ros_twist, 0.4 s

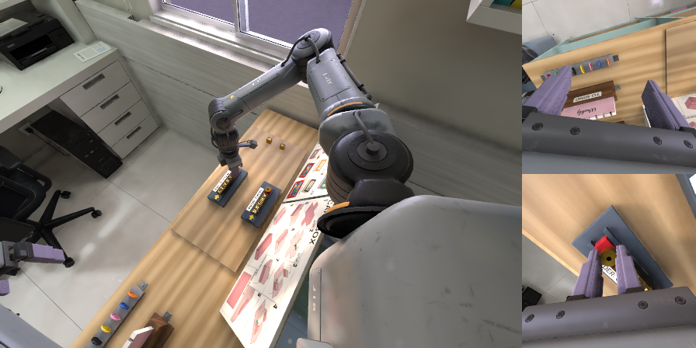R 343 -478 72, 0 0 -100, -61 79 0, 21. L 640 -34 330, 0 -6 -100, -74 -67 4, 94. Base. Head -81 60. Camera 170 -66 796, 7 -49 -87, -99 -15 0

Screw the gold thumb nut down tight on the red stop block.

right_twist: {linear: {x: 0.000, y: 0.002, z: 0.000}, angular: {x: 0.00, y: 0.00, z: -2.11}}
right_gripper: {position: 0.000}
left_twist: {linear: {x: 0.000, y: 0.000, z: 0.000}, angular: {x: 0.00, y: 0.00, z: 0.00}}
left_gripper: {position: 0.094}
cmd_vel: {linear: {x: 0.000, y: 0.000}, angular: {z: 0.000}}
head: {pan: 0.00, tilt: 0.00}
